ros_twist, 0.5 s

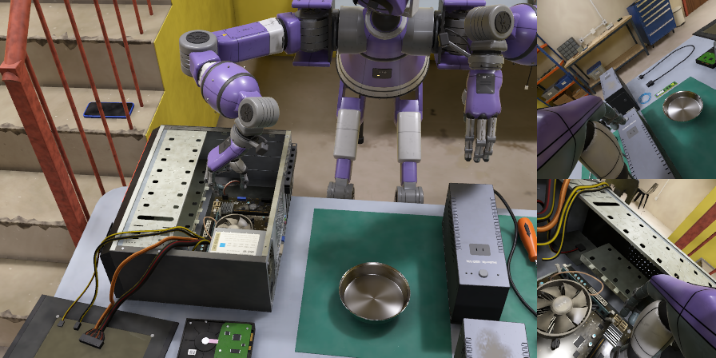R 528 -344 99, -2 10 -99, 20 -97 -10, 40, tips 15 19 125, 24 75 126, 6 73 125, -10 40 66. L 551 176 309, 0 0 -100, -100 0 0, 96, tips 15 12 123, 21 -106 124, 4 -106 125, -13 -107 122. Camera 1593 -17 1194, -70 -15 -70, -15 99 -7

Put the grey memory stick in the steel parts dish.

right_twist: {linear: {x: 0.030, y: -0.019, z: -0.013}, angular: {x: -0.17, y: -0.06, z: -0.21}}
right_gripper: {position: 0.017}
right_thumb: {thumb_x: 0.000, thumb_y: 0.016, thumb_z: -0.002}
right_index: {index_x: 0.000, index_y: -0.018, index_z: -0.002}
right_middle: {middle_x: 0.000, middle_y: -0.013, middle_z: 0.000}
right_ring: {ring_x: 0.000, ring_y: 0.000, ring_z: 0.000}
left_twist: {linear: {x: 0.000, y: 0.000, z: 0.000}, angular: {x: 0.00, y: 0.00, z: 0.00}}
left_gripper: {position: 0.096}
left_thumb: {thumb_x: 0.000, thumb_y: 0.000, thumb_z: 0.000}
left_index: {index_x: 0.000, index_y: 0.000, index_z: 0.000}
left_middle: {middle_x: 0.000, middle_y: 0.000, middle_z: 0.000}
left_ring: {ring_x: 0.000, ring_y: 0.000, ring_z: 0.000}
